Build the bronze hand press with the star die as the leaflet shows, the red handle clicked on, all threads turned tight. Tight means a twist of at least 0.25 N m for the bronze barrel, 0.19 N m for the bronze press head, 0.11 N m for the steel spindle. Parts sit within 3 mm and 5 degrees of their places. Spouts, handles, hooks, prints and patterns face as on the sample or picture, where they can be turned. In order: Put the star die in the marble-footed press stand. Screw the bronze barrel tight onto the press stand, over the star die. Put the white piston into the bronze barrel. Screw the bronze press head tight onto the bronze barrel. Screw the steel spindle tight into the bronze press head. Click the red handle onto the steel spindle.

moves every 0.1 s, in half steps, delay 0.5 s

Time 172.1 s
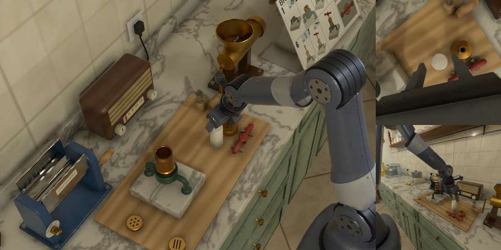C550 R509799497472591531575501567057e566690433

hold
R502498499502498499460
R501498502502500499460
R501500502500500500460
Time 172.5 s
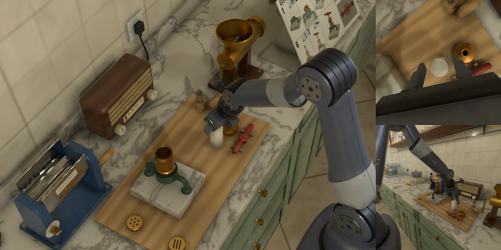C550 R507804499472591531575501567057e563693436

R502500499500500500460
R502498499500500500461
hold
hold
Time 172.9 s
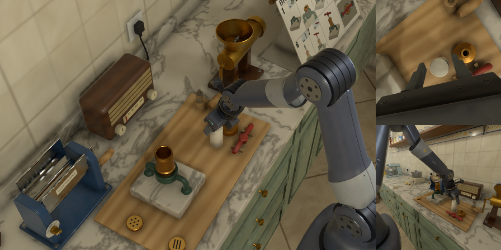C550 R507804499472591531574500567056e563693436

hold
R502486499
R502470499500496500500
R499442496502492499500
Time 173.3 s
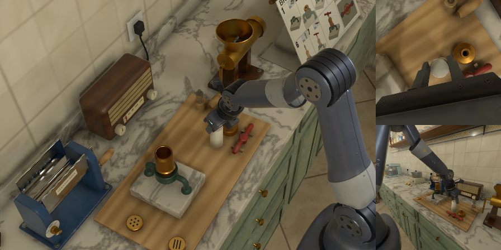C550 R507804499472591531574500567039e563693436

R493418490502490499500
R483402478502488499500
R472396466500484500500
R461400454500482500500
R453408445498482501500
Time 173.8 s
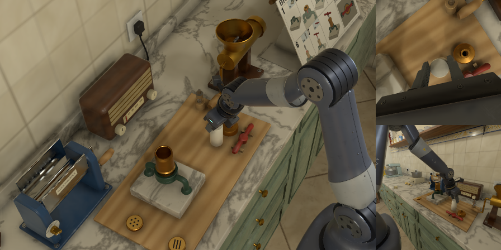C550 R507802499472591531574500568039e564692435

R445416438498482501500
R439422433497480502500
R436434428497480502500
R435444426499482503500
